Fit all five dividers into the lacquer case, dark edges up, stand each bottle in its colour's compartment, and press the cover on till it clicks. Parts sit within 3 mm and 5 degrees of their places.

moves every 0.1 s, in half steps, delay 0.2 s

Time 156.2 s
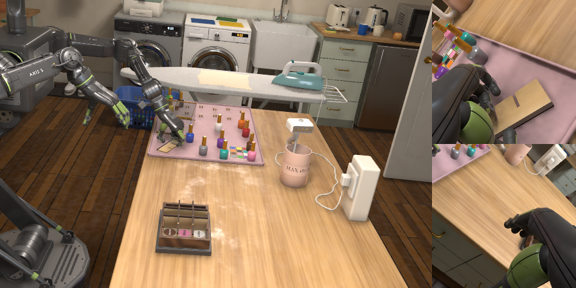C524 R427639585500600500599500516096t515488623i521606624m504606625r487607622l472604602e350608528 L474693667500600500409500541032t515486608i516421609m506456574r490460566l479461560e414621741

hold
hold
hold
hold
Lt501496499i501505499
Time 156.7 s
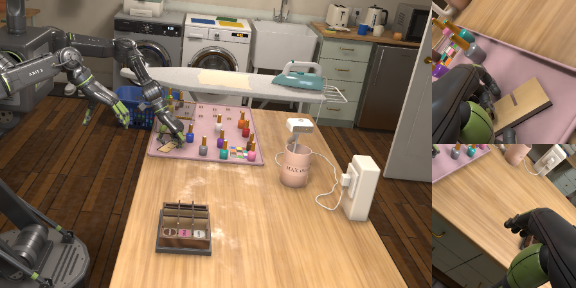C524 R427638585500600500599500516096t515488623i521606624m504606625r487607622l472604602e350608528 L474693667500600500409500541032t515485608i516421609m506456574r490460566l479461560e414621741

Lt501495499
hold
Lt501495500i500505500
Lt501495500i500505500
Lt501498500
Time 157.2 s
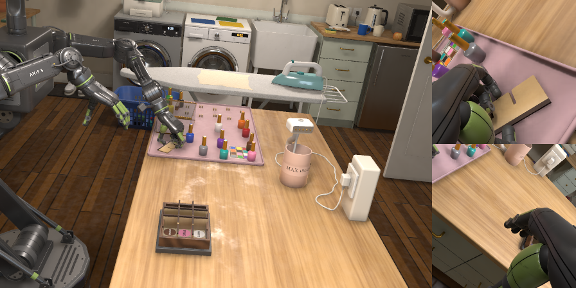C524 R427639585500600500599500516096t515488623i521606624m504606625r487607622l472604602e350608528 L474693667500600500409500541024t516481607i516427608m506456574r490460566l479461560e414621741

Lt500499499i500502499m500500499l500500499
Lt500497498i500504498m500500497r500500497l500500497
Lt500497499
Lt500496499m500500497r500500497
Li501505499m500500497r500500497l501499497
Lm500500497r500500497
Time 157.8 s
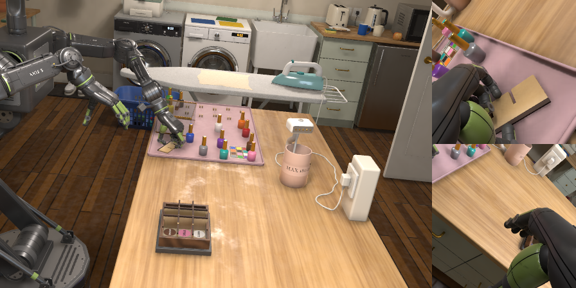C524 R427638585500600500599500516096t515488623i521606624m504606625r487607622l472604602e350608528 L474693667500600500409500541024t516480606i516426607m506456570r490460562l479461556e414621741

Lm500500497r500500497
Lm500500497r500499497l500499498
L499494503
L499488503m500500497l500499498
L498482501
